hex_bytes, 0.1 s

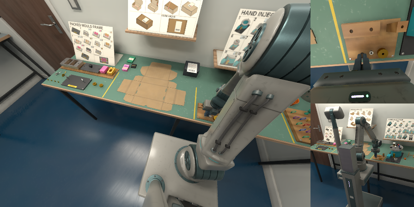R 334 604 297, 0 100 0, 97 0 -26, 5. Base. Camera 635, 0 85 53, 100 0 0

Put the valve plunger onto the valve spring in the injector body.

8028067B3800800800FFF800800800
